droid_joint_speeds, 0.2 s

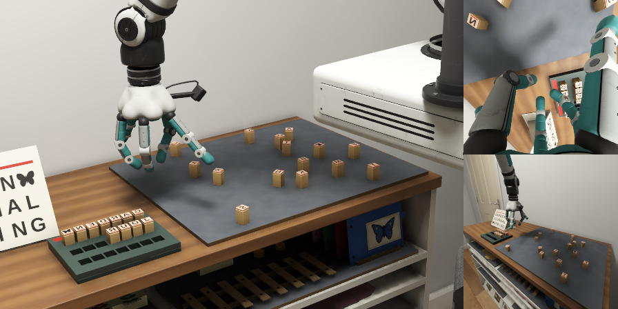R joints -27 48 96 1 36 -80, 561 256 959, 0 1 -100, -27 96 1, 33, tips 0 -25 147, 111 -36 131, 15 20 146, -15 20 147, -109 -35 132. Torso joints 840. Base. Camera -535 853 1444, 76 -54 -36, -59 -80 -4

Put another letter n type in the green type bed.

[0.41, 0.05, -0.14, -0.02, 0.14, 1.04, 0.79, 0.000, 0.000, 0.000, 0.000, 0.000, 0.000, 0.000, 0.000, 0.000, 0.000, 0.000, 0.000, 0.000, 0.000, 0.000, 0.000, 0.000, 0.000, 0.00]
